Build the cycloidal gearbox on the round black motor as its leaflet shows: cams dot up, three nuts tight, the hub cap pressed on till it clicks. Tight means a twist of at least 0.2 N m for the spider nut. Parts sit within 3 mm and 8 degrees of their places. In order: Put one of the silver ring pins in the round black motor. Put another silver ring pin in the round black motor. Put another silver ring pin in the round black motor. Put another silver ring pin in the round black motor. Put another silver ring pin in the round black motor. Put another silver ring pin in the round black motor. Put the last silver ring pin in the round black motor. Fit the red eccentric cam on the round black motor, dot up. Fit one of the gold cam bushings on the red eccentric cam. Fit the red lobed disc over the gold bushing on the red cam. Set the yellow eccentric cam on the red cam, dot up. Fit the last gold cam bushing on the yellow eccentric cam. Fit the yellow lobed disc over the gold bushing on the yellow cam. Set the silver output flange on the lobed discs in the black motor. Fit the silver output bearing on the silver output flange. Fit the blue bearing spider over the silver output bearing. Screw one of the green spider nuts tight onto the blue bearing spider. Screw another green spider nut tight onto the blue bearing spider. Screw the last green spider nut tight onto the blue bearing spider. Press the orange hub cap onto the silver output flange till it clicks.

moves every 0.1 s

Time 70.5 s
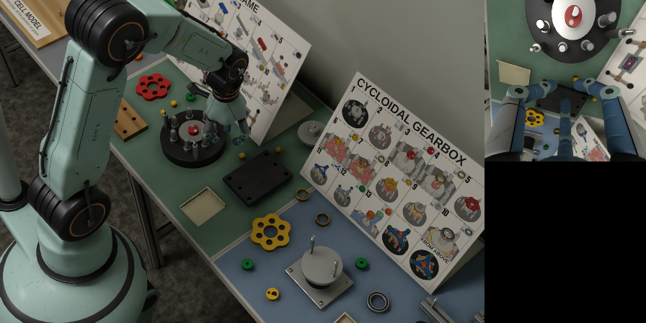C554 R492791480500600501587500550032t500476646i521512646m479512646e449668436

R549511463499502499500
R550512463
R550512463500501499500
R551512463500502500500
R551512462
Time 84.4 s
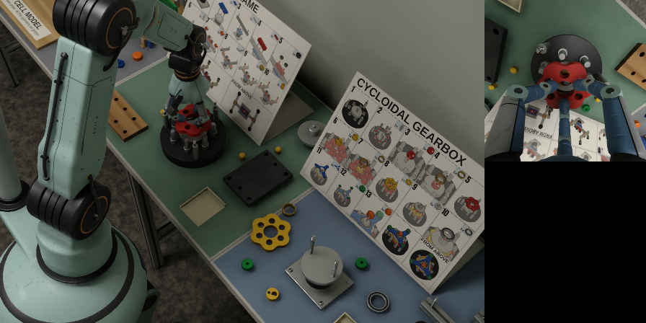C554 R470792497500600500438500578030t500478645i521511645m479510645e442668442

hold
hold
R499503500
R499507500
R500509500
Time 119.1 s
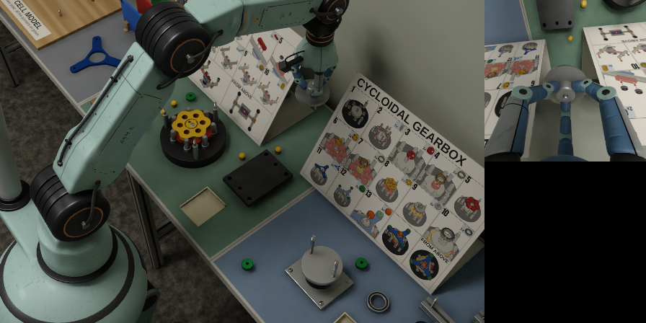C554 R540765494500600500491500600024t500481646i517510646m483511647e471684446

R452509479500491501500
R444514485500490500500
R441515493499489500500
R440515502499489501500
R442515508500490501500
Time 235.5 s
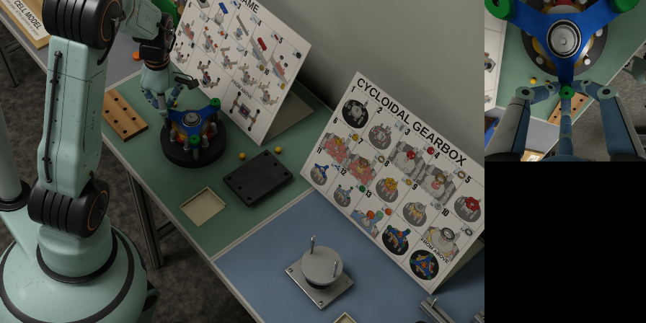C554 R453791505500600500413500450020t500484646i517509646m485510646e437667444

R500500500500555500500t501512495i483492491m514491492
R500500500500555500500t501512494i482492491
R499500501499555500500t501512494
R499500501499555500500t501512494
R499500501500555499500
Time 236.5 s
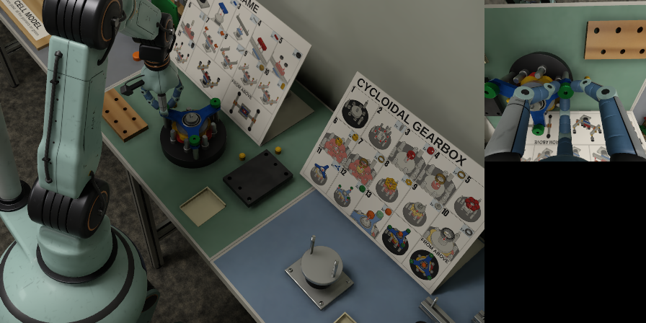C554 R453791504500600499497501600019t500483647i516508646m485508646e437667444

R500500502501555500500
R500500502500555500500
R500500503500554500500
R500500503500555499500
R500500503500555499500t501514494i484493492m515495493
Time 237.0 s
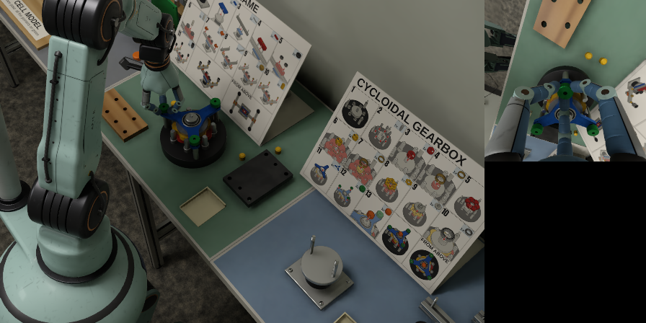C554 R452792504500600499584500555019t500483647i516509645m484507646e437667444

R500500503501555499500
R501500502501555499500
R501500502500556500500t501513494i485492492m517494492
R501500502500556500500
R501500502500554499500
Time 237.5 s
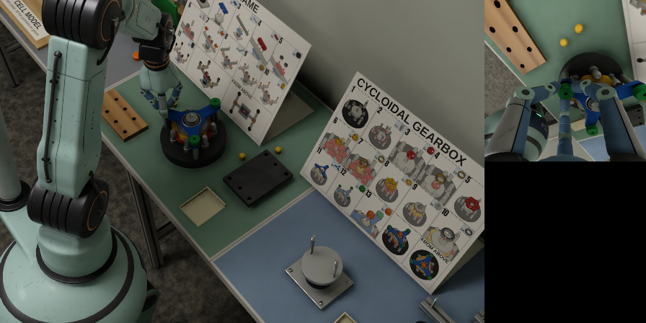C554 R452792504500600499590500456019t500484647i515509646m484509646e437667444

R501500502500555499500
R501500502500556499500
R502500501500555499500
R501500501501551499500
R501500501501532500500
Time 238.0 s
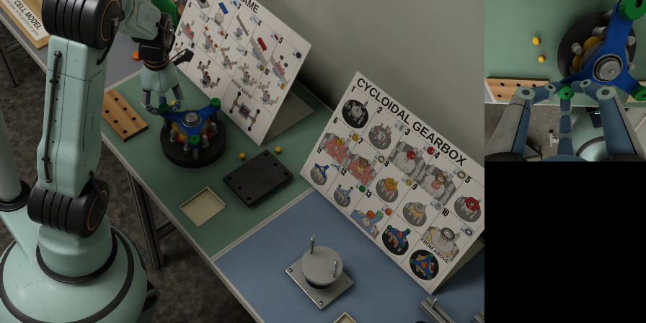C554 R452792505500600500511500401019t500484646i516510646m484509646e437667444

R501500501500512500500t501512494i485490491m516492491
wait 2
Rt501509496i488492494m512494494
Rt500503499i496497498m504498498
Rt500499500i501501500m499500500
Rt500497500i503501500m497501500
R501501500t500495500i504502500m496502500
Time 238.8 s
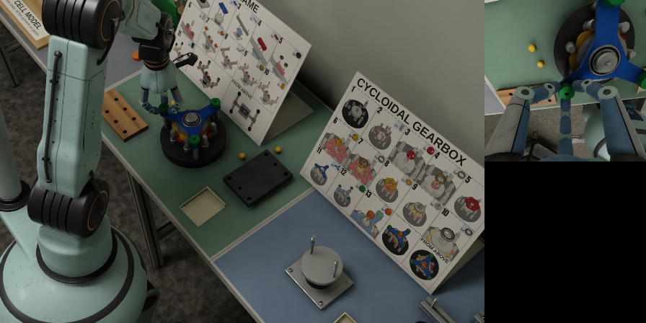C554 R452791505500600500500500400024t500483647i518511646m482511647e437667444

Rt500491500i506503500m494503500
Rt500493500i503502500
Rm498501500
R500500500500496500500
R500500500500477500500
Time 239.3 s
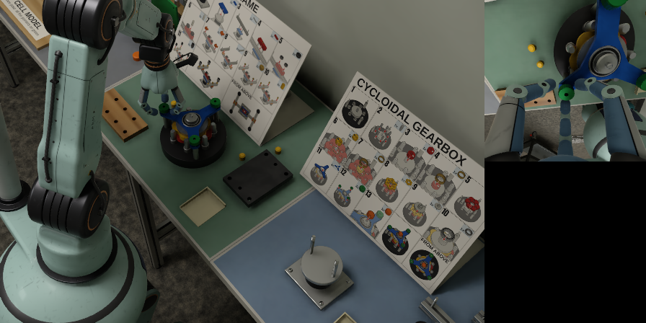C554 R453792505500600500502500400036t500474646i522513646m477513647e437667445

R500500500500456500500
R500500500500446500500
R500499500500445501500
R500499500500445501500
R500500500500444500500
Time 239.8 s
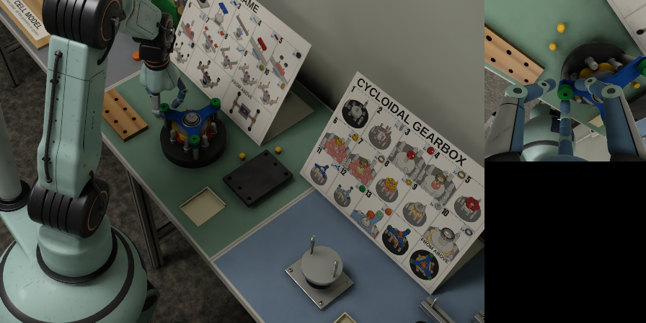C554 R452792505500600500576500434036t500474646i522513646m477513647e437667445

R500501500500445500500
R500500500500444501500
R500500500500444501500
R500500500500444500500
R500500500500445500500
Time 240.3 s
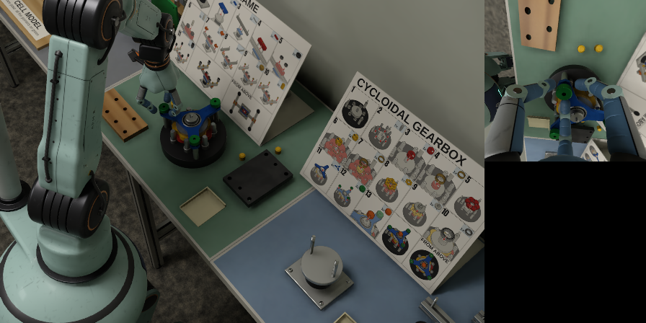C554 R453792505500600500591500542036t500474646i522513646m477513647e437667445

R500500500500445501500
R500500500500445501500
R500500500500445500500
R500500500500445500500
R500500500500445500500
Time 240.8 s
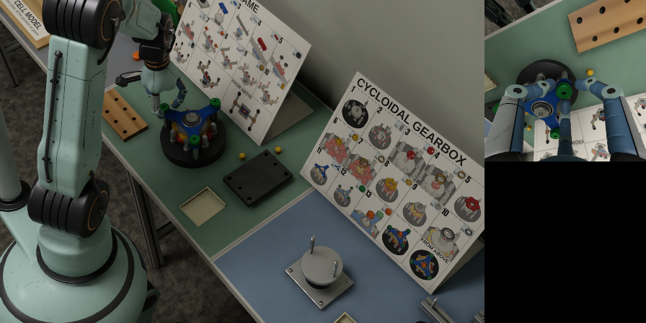C554 R452792505500600500510500599036t500474646i522513646m477513647e437667445

R500500500500445500500
R500500500500444501500
R500500500500444501500
R500500500500445500500
R500500500500445500500
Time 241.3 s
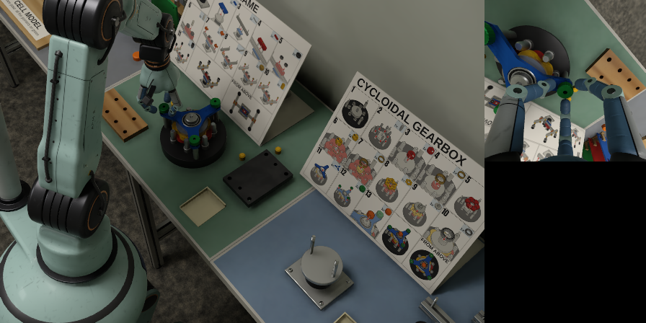C554 R453792505500600500420500560036t500474646i522513646m477513647e437667445

R500500500500444500500
R500500500500444500500
R500500500500445500500
R500500500500444501500
R500500500500445501500
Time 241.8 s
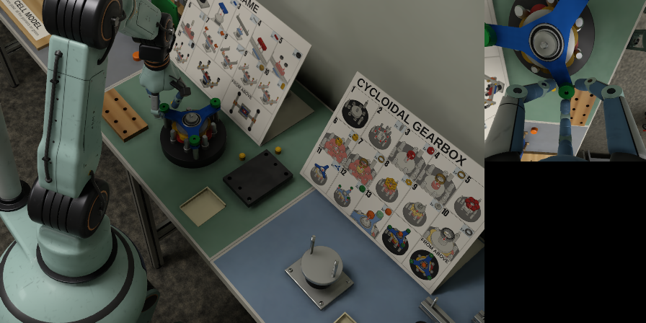C554 R452792505500600500404500471036t500474646i522513646m477513647e437667445

R500500500501445500500
R500500500501449500500
R500500500500468500500
hold
R500500500500498500500
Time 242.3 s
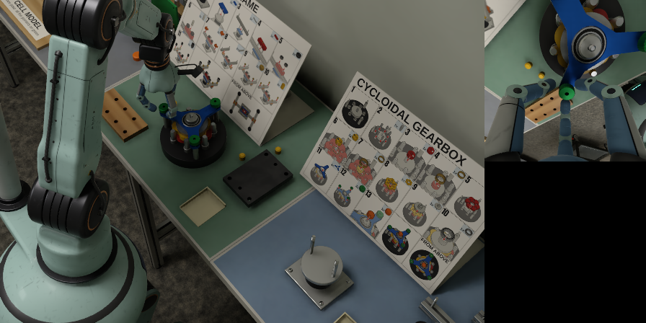C554 R453792505500600500455500411036t500474646i522513646m477513647e437667445

hold
hold
Rt500505500i497498500m504497500
hold
Rt500505500i497498500m504497500
Rt500505500i496498500m505497500
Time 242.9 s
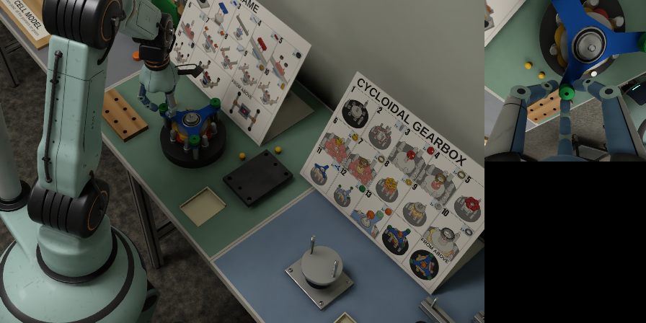C554 R452792505500600500455500411029t500479646i520512646m481511647e437667445

Rt500505500i496498500m505497500
Rt500505500i499499500m505497500
Rt500505500i501500500m500500499
Rt500504498i494496497m507496496
Rt500508495i486492493m514492492
Rt500512493i482490491m519489490
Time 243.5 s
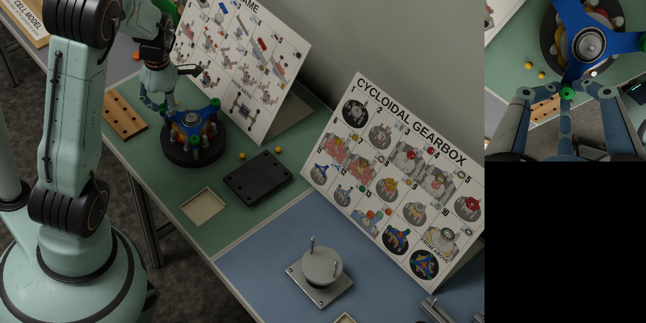C554 R452792505500600500455500411021t500484646i518510646m484509647e437667445

R500499500500504500500
R500498499500523500500i483492492m517490491
R500498498500544500500i483493492
R500498498500553500500
R500498499500555500500
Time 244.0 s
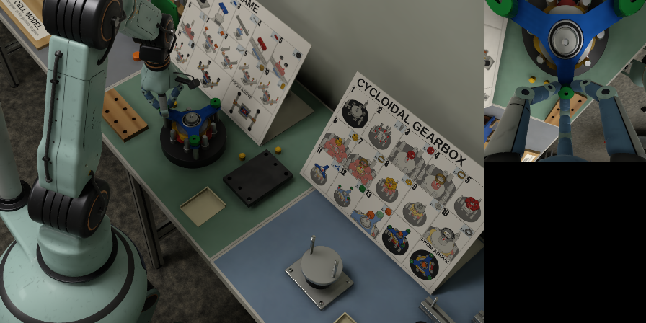C554 R453792505500600500421500438020t500484646i517509646m484509647e437667444

R499498499500556500500
R499498500499556499500
R499498500499555500500
R499498500500555500500
R499498500500555500500
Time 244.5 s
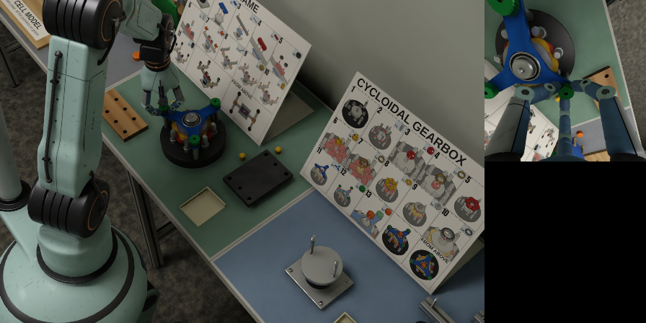C554 R453792504500600500411500545020t500484646i517509646m484508647e437667444

R499498500500556499500
R499498501500556499500i484495492
R499498501500556500500
R500498501500555500500
R500498501500555500500
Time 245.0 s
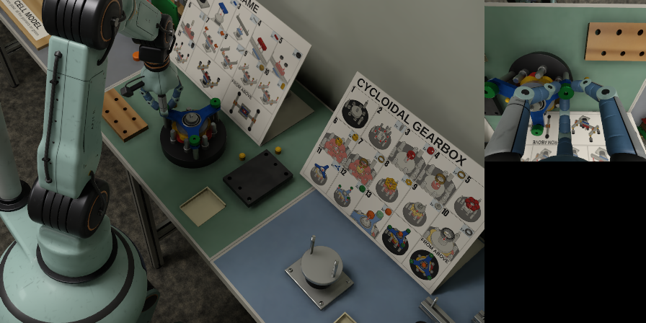C554 R453792504500600500494500600020t500484646i517509646m484508647e437667444

R500498501500555500500
R500498501500555500500
R500498501500556499500
R501498501500556499500
R501498501501555500500
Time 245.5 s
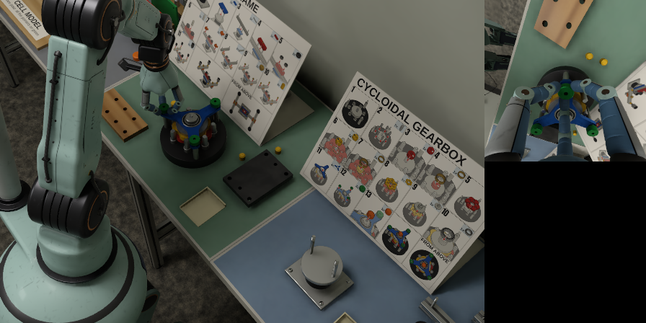C554 R452792504500600499577500564020t500484646i517509646m484508647e436667444

R501498501501556500500
R501498501500556500500
R501498501500556499500
R502498500500555499500
R501498500500556500500
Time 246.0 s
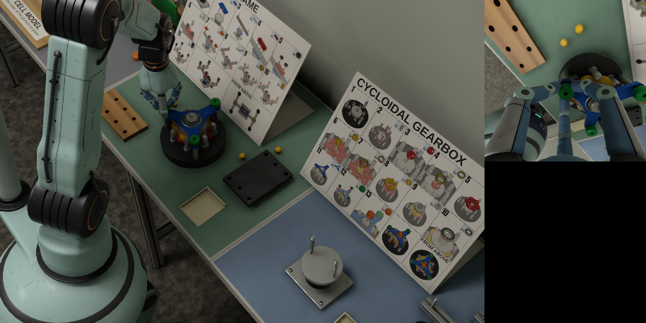C554 R452792504500600500594500467020t500484646i516509646m484508647e436667444

R501498500500556500500
R501498500500556500500
R501498499500555499500
R501498499500552499500
R501498499500532500500
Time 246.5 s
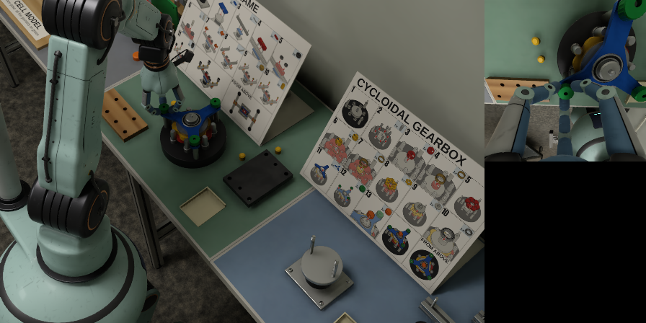C554 R452792505500600500511500401020t500484646i516509646m484508647e437667444

R501498499500512500500
hold
Rm519492490
Rt500510495i488496495m514494493
Rt500503498i496498498m505498498
Rt500499500i501501500m499500500
Rt500497500i503502500m497502500
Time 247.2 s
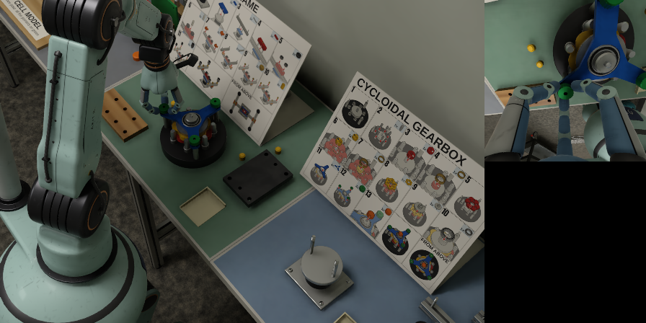C554 R453792504500600500500500400023t500482647i517510646m482508647e437667444

Rt500496500i504503500m496503500
Rt500492500i506503500m495505499
Rt500494500i503502500m497503499
hold
R500501500500496500500m500501500
